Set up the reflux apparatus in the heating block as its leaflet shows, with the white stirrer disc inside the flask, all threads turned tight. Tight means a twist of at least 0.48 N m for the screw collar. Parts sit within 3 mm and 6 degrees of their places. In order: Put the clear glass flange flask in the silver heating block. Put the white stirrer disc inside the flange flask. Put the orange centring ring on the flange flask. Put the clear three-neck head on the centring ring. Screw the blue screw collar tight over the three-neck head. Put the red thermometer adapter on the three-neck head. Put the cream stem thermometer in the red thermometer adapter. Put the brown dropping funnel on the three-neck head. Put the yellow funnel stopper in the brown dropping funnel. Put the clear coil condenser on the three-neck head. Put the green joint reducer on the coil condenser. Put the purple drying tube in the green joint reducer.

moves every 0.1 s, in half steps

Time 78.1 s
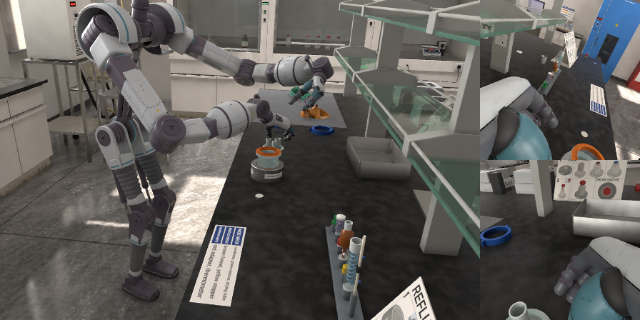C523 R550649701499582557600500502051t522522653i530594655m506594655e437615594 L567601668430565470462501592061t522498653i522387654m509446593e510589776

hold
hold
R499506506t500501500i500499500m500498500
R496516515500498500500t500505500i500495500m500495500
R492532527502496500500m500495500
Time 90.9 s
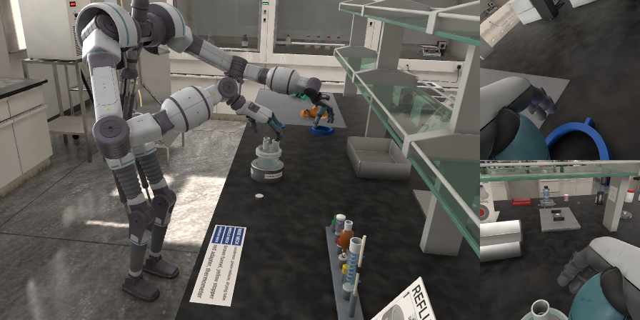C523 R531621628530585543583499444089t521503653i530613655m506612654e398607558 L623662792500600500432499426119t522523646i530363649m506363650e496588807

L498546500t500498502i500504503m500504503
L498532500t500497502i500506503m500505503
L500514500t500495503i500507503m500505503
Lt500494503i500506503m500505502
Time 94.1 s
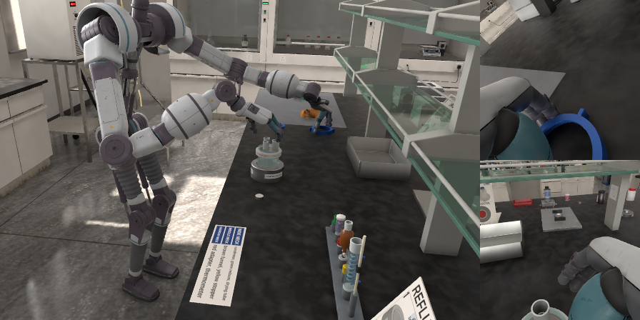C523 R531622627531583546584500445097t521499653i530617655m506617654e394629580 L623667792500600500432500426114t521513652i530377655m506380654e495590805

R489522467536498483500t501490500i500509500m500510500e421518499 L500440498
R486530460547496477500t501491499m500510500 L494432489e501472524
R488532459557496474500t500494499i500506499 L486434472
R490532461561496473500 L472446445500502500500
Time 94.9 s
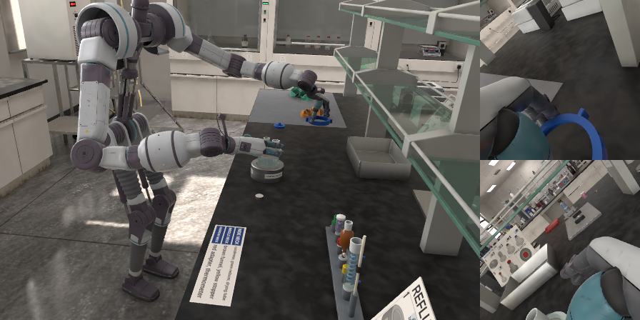C523 R528630614544523587588509453119t521486652i530628654m506630654e367635584 L612647772501600500430501429114t520513652i530377655m506380654e493586812

R495520477531500488500 L441472387498508502500t500492502e504508487
R498510488517500493500 L442472389498508502500e508508483
L442474389500508502500e511510476
L441474387500508502500e514516470
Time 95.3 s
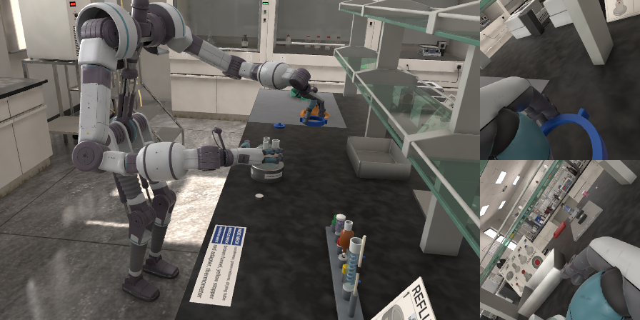C523 R527632611545508589588511454119t521486652i530628654m506630654e367638590 L600642750501600500426501433114t521513652i530377655m506380654e494588809

L441470387500508502500e515516464
L441472387499510504500e516518459
L441470387498510502500e520518455
L442472389500510502500e521520449
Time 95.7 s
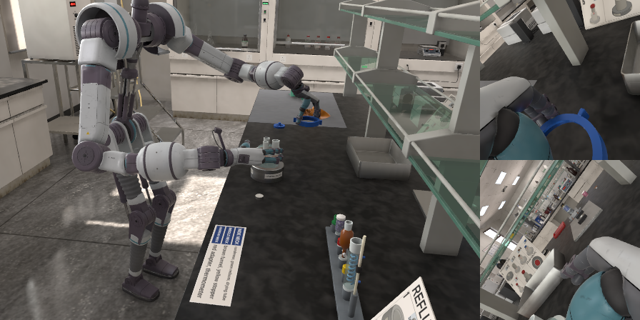C523 R527632611545508589588511454119t521486652i530628654m506630654e367638589 L589636728501600500422501437114t521513652i530377655m506380654e497591802

L442472389500510502500e522520442
L443468387500510502500e523516436
L441472387500508502500e523516432
L442472389500508502500e524516428
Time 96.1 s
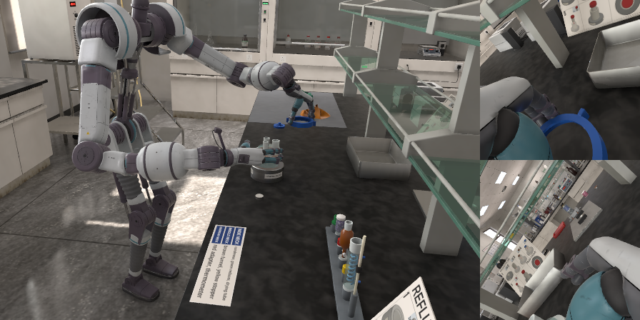C523 R527632611545508589588511454119t521486652i530628654m506630654e367638589 L577630705501600500418501442114t521513652i530377655m506380654e501595790

L444470389500510502500e524516426
L442472391500510502500e521514420
L442470389500508500500e530492425
L442470389500508500500e551446436
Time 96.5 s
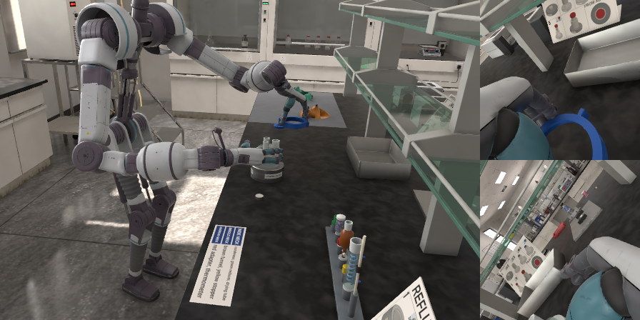C523 R527632611545508589588511454119t521486652i530628654m506630654e367638589 L565624683500600500415500447114t521513652i530377655m506380654e506597775

L444472391500508502500t501492503i499503501m500507501e566412440
L444472393500508502500e566404436
L444470393498508502500e556410423
L442472391498508502500e544418415
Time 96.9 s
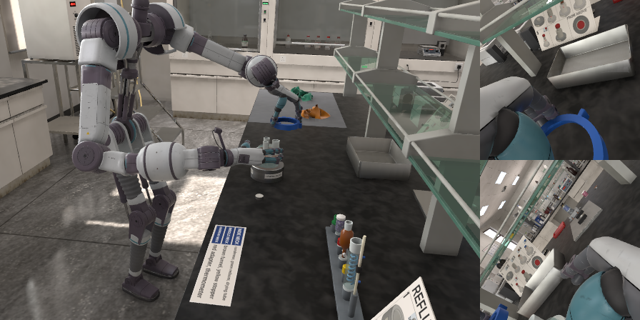C523 R527632611545508589588511454119t521486652i530628654m506630654e367638589 L553619661501600501412501452115t522514652i529377656m506381655e518580761

L444470393498506502500e535424408
L450472404498506502500e526436413
L456478421t498491502m501506500e517452425
L470484444500504502500e510468444
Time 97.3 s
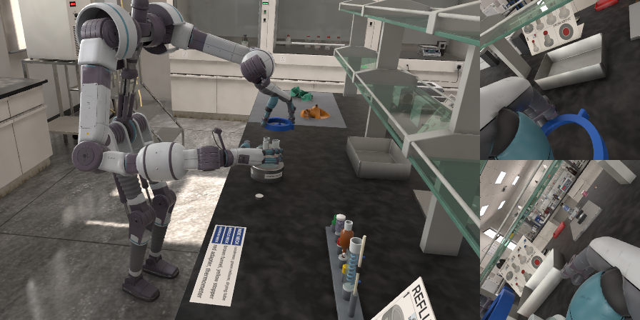C523 R527633611545508589588511454119t521486652i530628654m506630654e366638589 L543614642500600500410500456115t522514652i529377656m506381655e523567744

L480488462e505478463
L491494481
hold
L500498500
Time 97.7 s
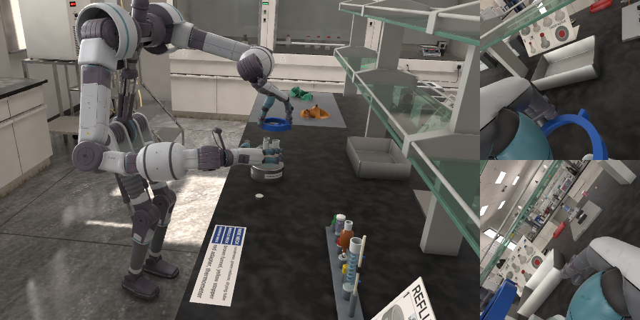C523 R527632611545508589588511454119t521486652i530628654m506630654e367638589 L540612637500600501410500456114t521514652i529377656m506381655e524564738

hold
hold
hold
B500498502
B500494505
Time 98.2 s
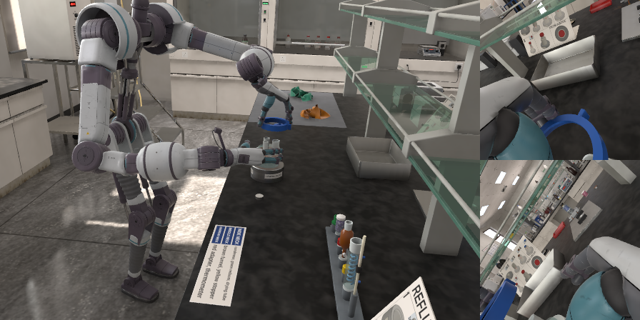C523 R527632611545508589588511454119t521486652i530628654m506630654e367638589 L540612637500600500410500457114t521514652i529377656m506381655e524564738

B500490508
B500486510
B500483513
B500480516
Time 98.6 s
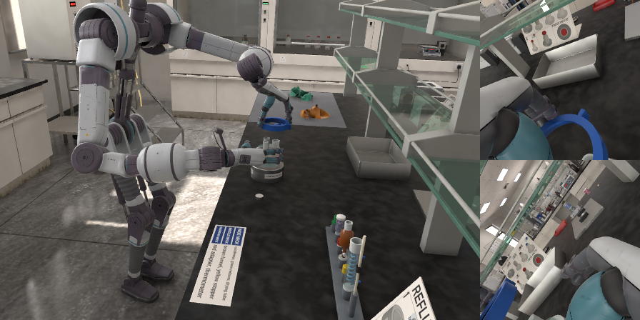C523 R528632610543508590590511457119t521486652i530628654m506630654e368638584 L540612637500600500411500454114t521514652i529377656m506381655e521564738

B500476520
B500473522
B500470524
B500468525
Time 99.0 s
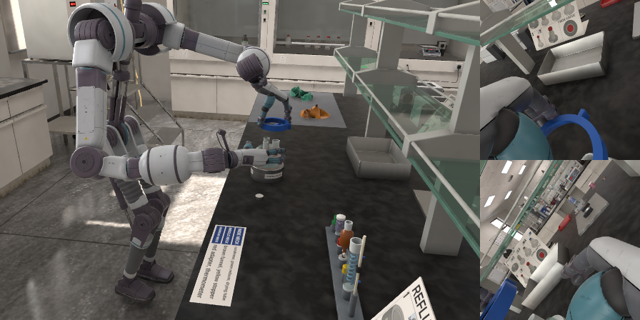C523 R529632609537508593592511462119t521486652i530628654m506630654e370638574 L540612637500600500414500449114t521514652i529377656m506381655e514564736

B500465528
B501463530
B501461531
B501460532
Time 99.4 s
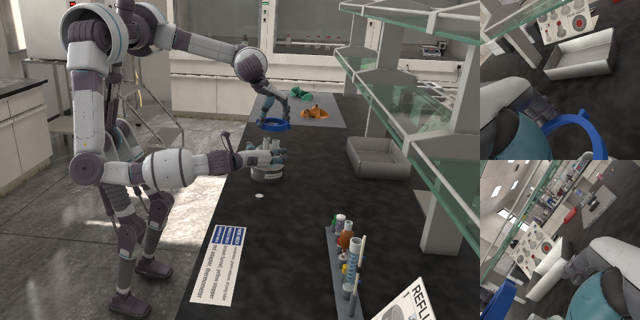C523 R530632608529508595595511470119t521486652i530628654m506630654e375638560 L539612636500600500419500442114t521514652i529377656m506381655e506564733

B500459533
B500458534
B501458534
B501458534
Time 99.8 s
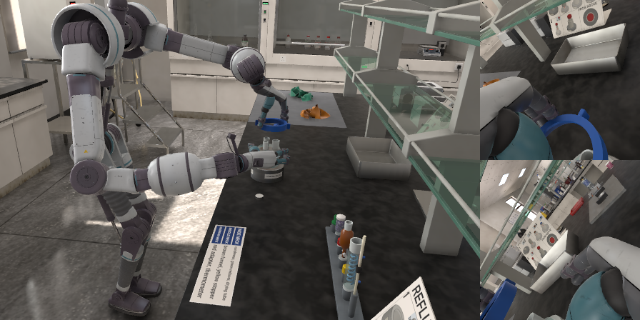C523 R532632606520508598597511479119t521486652i530628654m506630654e382638544 L538612635500600500424500435114t521514652i529377656m506381655e496564729

B501458533
B500459533
B501460532
B501461532
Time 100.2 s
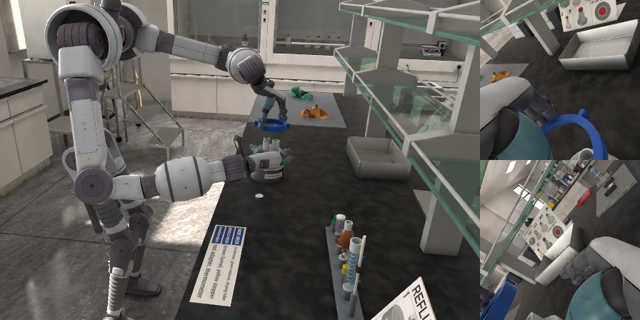C523 R534632605511508599599511488119t521486652i530628654m506630654e391638529 L537612634500600500431500428114t521514652i529377656m506381655e486564724

B500462530
B500464528
B500467526
B500470525
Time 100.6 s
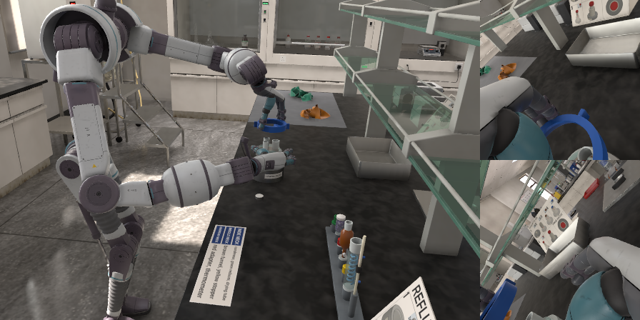C523 R536632604503508600599511496119t521486652i530628654m506630654e399638517 L536612633500600500437500423114t521514652i529377656m506381655e479564718

B500473523
B500475520
B500478517
B500482514
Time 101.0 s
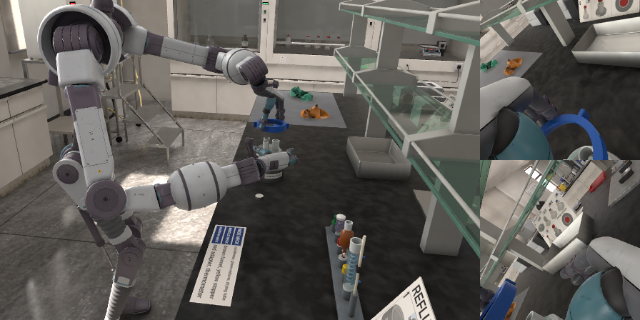C523 R537632604497508600599511502119t521486652i530628654m506630654e406638509 L536612633500600500441500419114t521514652i529377656m506381655e473564715

B500486511
B500489509
B500493506
hold
